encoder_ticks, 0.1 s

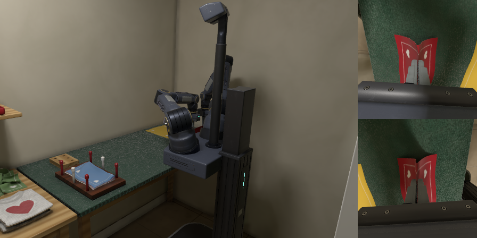R joints 45 24 3 111 -29 34 -109, 324 -462 100, 0 0 -100, -100 3 0, 2. L joints -36 94 59 58 -76 82 -1, 328 -302 99, -1 1 -100, 100 -4 -1, 2. Torso joints 573. Base. Camera -701 1198 680, 58 -77 -27, -79 -61 4
2559,2318,2077,3313,1723,2439,813,2,1640,3123,2723,2702,1187,2984,2036,2,573,0,0,2048

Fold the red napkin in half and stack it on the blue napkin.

2553,2268,2094,3316,1743,2490,799,4,1638,3087,2731,2713,1209,3010,2036,0,573,0,0,2048
